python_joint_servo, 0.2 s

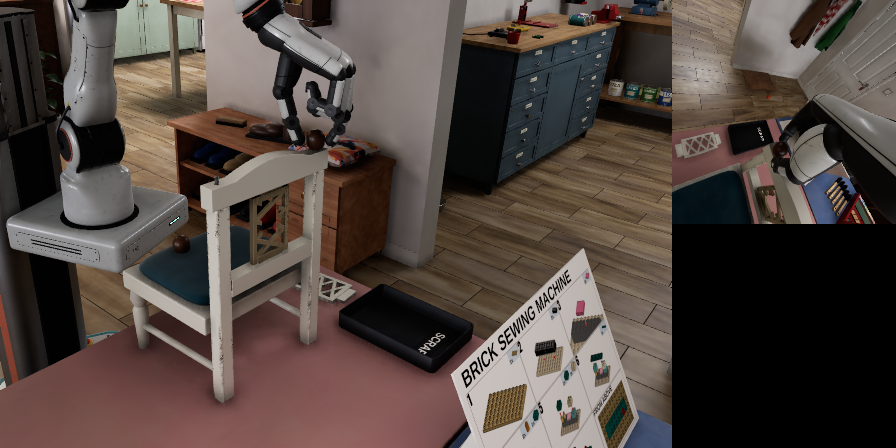R joints 28 12 74 5 84 -80, 635 -175 1145, 0 -1 -100, 92 39 0, 16, tips 21 41 176, 24 94 178, 9 63 99, -14 59 88, -31 58 80. Torso joints 410. Base. Camera 955 -1099 1460, -26 86 -44, 95 31 5
arm.servo_j([0.490, 0.213, 1.286, 0.087, 1.470, -1.388])
arm.gripper.move(0.016)
arm.move_thumb(0.021, 0.041, 0.176)
arm.move_index(0.024, 0.094, 0.178)
arm.move_middle(0.009, 0.063, 0.099)
arm.move_ring(-0.014, 0.059, 0.088)
arm.move_little(-0.031, 0.058, 0.080)
torso.move(0.410)
base.move(0.000, 0.000, 0.000)

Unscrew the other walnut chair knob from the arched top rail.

arm.gripper.move(0.000)
arm.move_thumb(0.024, 0.052, 0.174)
arm.move_index(0.023, 0.083, 0.176)
arm.move_ring(-0.014, 0.059, 0.087)
arm.move_little(-0.030, 0.058, 0.080)
